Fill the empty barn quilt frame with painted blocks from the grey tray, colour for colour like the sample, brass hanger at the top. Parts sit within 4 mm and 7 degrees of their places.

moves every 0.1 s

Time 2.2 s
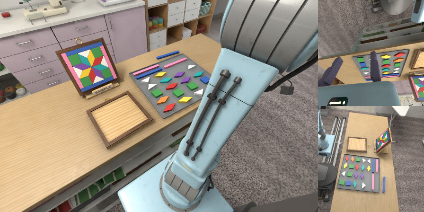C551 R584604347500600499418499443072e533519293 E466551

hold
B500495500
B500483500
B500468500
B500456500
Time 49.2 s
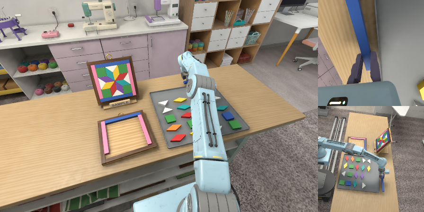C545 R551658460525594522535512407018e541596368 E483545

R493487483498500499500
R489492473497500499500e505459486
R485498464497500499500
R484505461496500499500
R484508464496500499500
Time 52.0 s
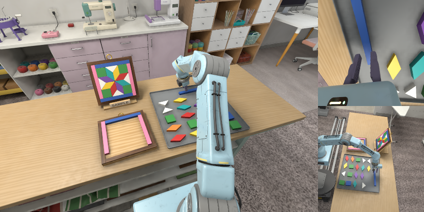C545 R543655437525596513535504406023e543570357 E483545

R525489508495500509500
R533499511493500512500
R535506512492500514500
R531509510493500512500
R523510508495500509500
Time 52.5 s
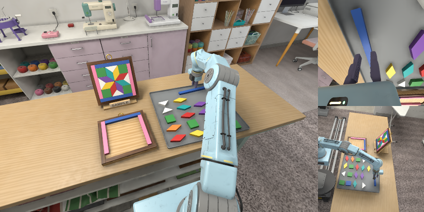C545 R559655442505600501534500406023e556584362 E483545

R512507505497500505500
R505505502
hold
R501501500
hold
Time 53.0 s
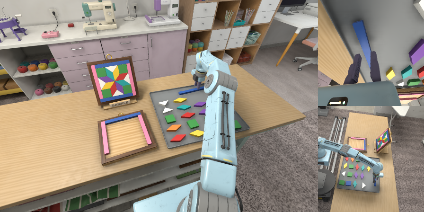C545 R562657444500600499534499406023e558590364 E483545

hold
hold
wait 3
R499505500
R499510499
R499512499
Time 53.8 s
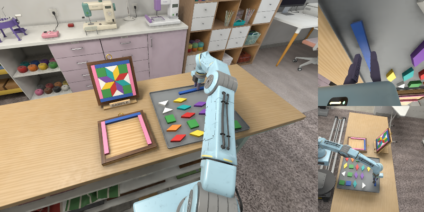C545 R562660444500600499534499406023e558591364 E483545

R500509500
R500507500
R500504500
hold
hold
R500500500500500500489
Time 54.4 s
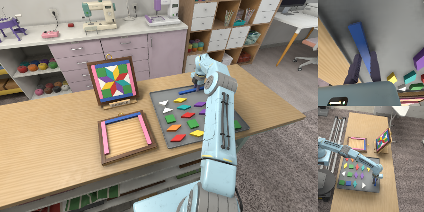C545 R562662444500600499534499406023e558592365 E483545

hold
hold
hold
hold
hold
R500492500500500500490
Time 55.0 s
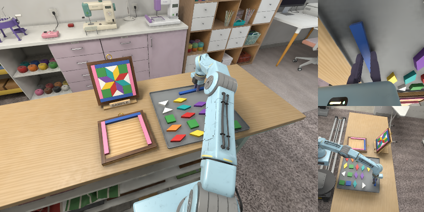C545 R562662444500600499534499406018e558592365 E483545

R499483500
R497473497
R493468491
R485469481
R477476472
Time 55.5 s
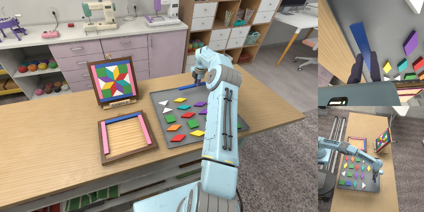C545 R558649439500600499534499406018e557579360 E483545

R472486465e501455474
R468493461
R465497457
R461499454
R460500452
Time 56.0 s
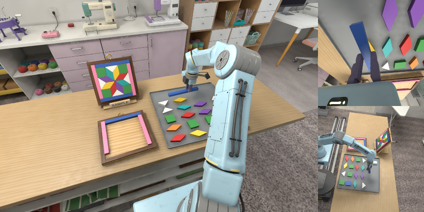C545 R543644420500600499534499406018e555556346 E483545

R460500452
R460500452
R459500451
R460500451
R459501451500499500500
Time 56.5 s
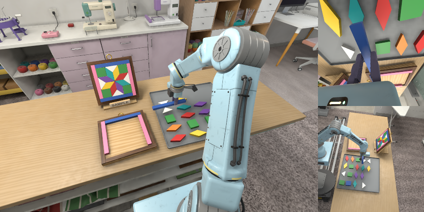C545 R519644390500600499534499406018e545542332 E483545

R460500452
R461500452
R460500451499500500500
R460501452
R459502451
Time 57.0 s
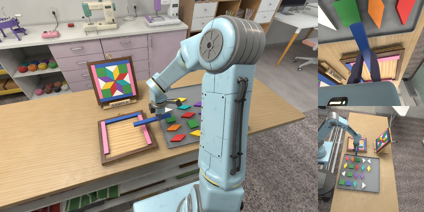C545 R497644363501600499535499406018e533533321 E483545

R459504451
R461507453
R461510454
R466510459
R473510467
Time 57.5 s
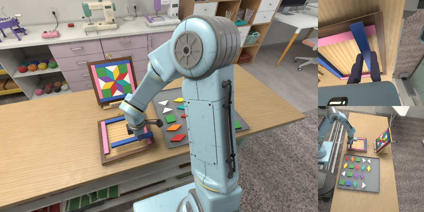C545 R477648338501600499535498406018e519531314 E483545

R482509479
R491507489
R497503496
R499501500
hold
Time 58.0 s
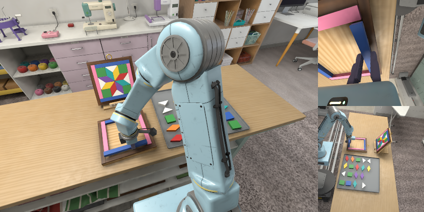C545 R472651332501600498535498406018e514532314 E483545

R500500500
hold
hold
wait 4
R500502500
R500504500
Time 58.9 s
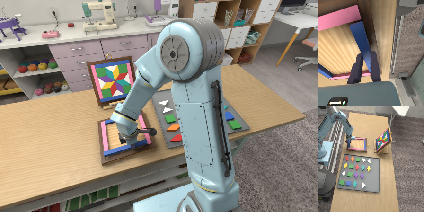C545 R472652332501600498535498406018e514532314 E483545

R500505500
R500505500
R500505501
R500504503
R500504502
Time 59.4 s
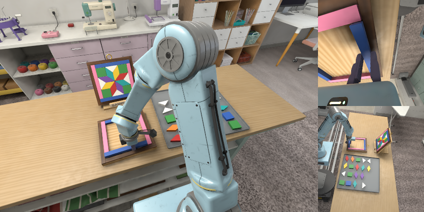C545 R472654332501600498535498406018e512534316 E483545

R500504501
R500504499
R499504498
R499503498
hold
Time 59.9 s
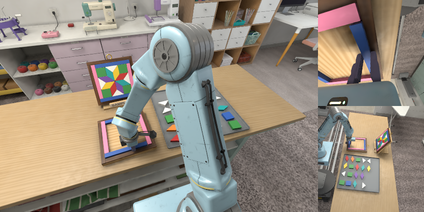C545 R471656332501600498535498406018e510535317 E483545

hold
R500500500500500500510
R500500500500500500505
hold
hold
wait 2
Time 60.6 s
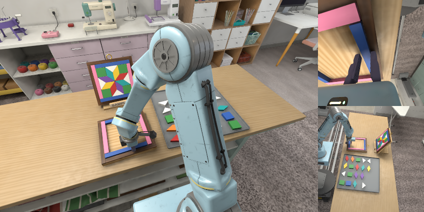C545 R471657332501600499535498406023e510535317 E483545

R500495499
R501489499500500500531
R504486502
R507488506
R515490514
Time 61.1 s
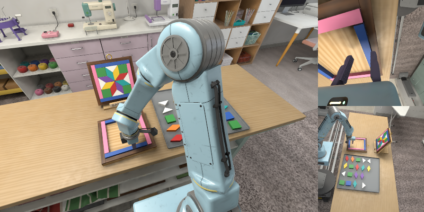C545 R473651333501600499535498406050e515532314 E483545

R524492523
R532495530500501500500
R537498535
R540499536500501500500
R540501536
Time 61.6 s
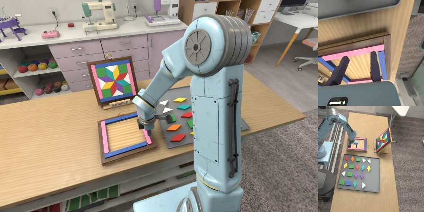C545 R488649347501600499534498406054e527532318 E483545

R539503536
R539506536500501500500
R539508536
R536510533501501500500
R529511527
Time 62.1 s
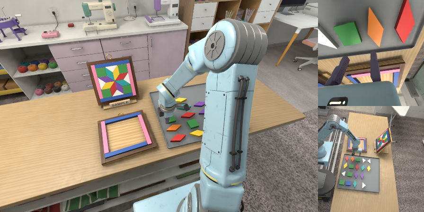C545 R511653369500600499533499406054e539537327 E483545

R522510520
R512507512
R505505506
hold
hold
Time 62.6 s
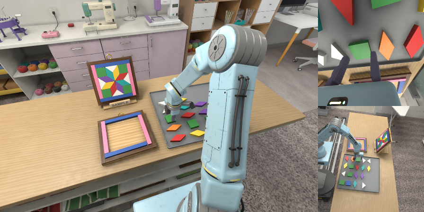C545 R517656375500600499533499405054e543540331 E483545

hold
R501500500
hold
hold
hold
R499505500
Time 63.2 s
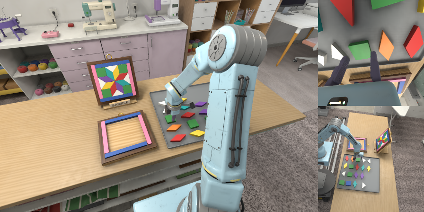C545 R517656375500600499533499405054e543540331 E483545

R498509500
R499510500
R499509499
R500507499
R500504500
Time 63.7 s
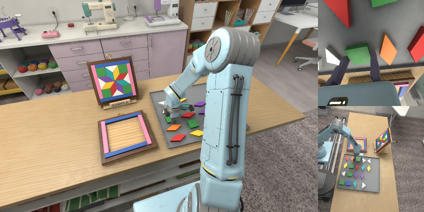C545 R517661375500600499533499405054e542543334 E483545

hold
hold
R500500500500501500488
hold
hold
hold
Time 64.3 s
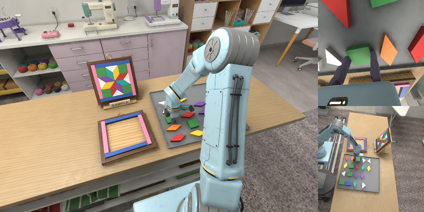C545 R517661375500600499532499405048e542543334 E483545

hold
hold
R500492500500500500490
R499483500
R496476499
R491474498e502489484
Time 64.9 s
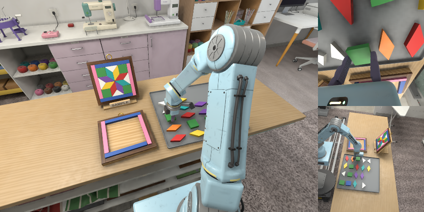C545 R516655375500600499532499405048e542540330 E483545

R479476495500499500500
R466481492501499501500
R453488490
R449494489502500500500
R446498489502499500500
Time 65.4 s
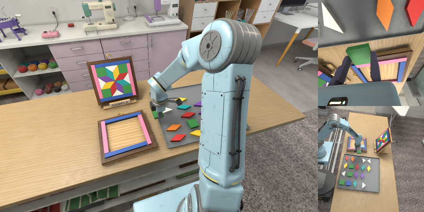C545 R497646370500600501533501405048e533536325 E483545

R444499488502499501500
R445500489502499501500
R445500488502499501500
R444502488
R445505488502500501500
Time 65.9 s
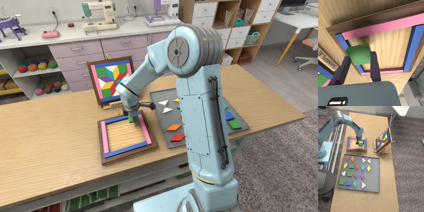C545 R467646364499600504534504406048e516539326 E483545

R447506489
R450507489502499501500
R459508491
R470507493
R483505496501500500500
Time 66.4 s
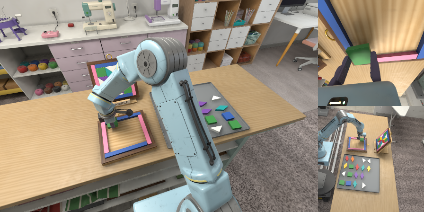C545 R443650358498600507535507407048e500545327 E483545

R493504499
R498502500
hold
hold
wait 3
R500503501500499501500
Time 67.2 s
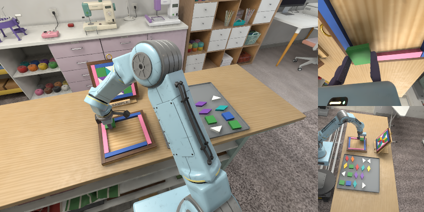C545 R441651358498600508535508407048e498546327 E483545

R501507501
R501509501
R500508500
R499508500501500500500
R499508501
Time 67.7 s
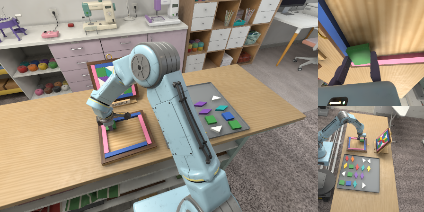C545 R441655358497600508535509407048e497548329 E483545

R498505500
R499503500
hold
R500500501
hold
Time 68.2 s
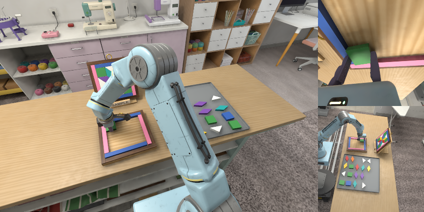C545 R440657358497600508535509407048e496549329 E483545

R500500500
R500500500500500500510
R500500500500500500506
hold
hold
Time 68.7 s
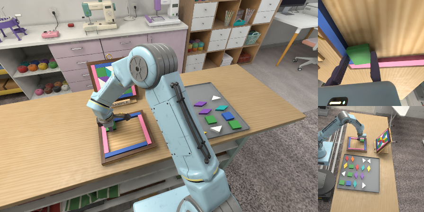C545 R440657358497600508535509407054e496549329 E483545

hold
hold
R500500500
R500500499
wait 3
R500494499
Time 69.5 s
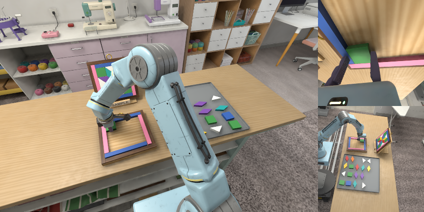C545 R440657358497600508535509407054e496549329 E483545

R501488499
R505484500500502500500
R511484501499504500500
R524485503499509500500
R538488506499515499500
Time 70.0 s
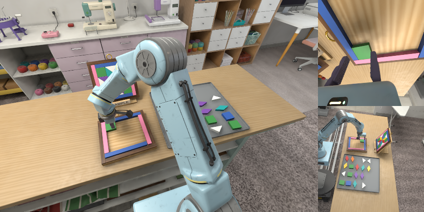C545 R446649358498600508528508404054e502543326 E483545

R549493508499519499500
R556497509499522500500
R561499510499524500500
R561500510498524500500
R561500510498523500500
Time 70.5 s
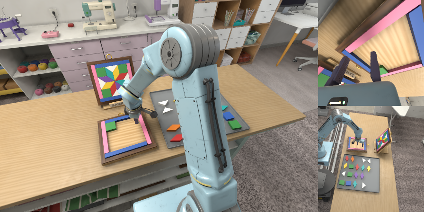C545 R476647364501600506487506401054e516536322 E483545

R561500510499523500500
R559500509499523500500
R561501509499524500500
R560500510499524501500
R560500510499524501500
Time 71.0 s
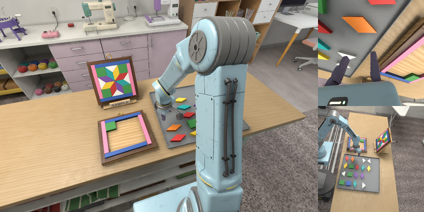C545 R509647369502600503445504417054e530533320 E483545

R560501509499523500500
R560501509499524500500
R560503510499524501500
R560507510499523501500
R558510510499523501500e528509511
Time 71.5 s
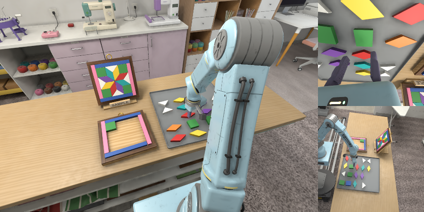C545 R542649375501600500414501449054e543534322 E483545

R556512509499522501500
R545512507500517501500
R533512505500513500500
R519509503500508500500
R509506502
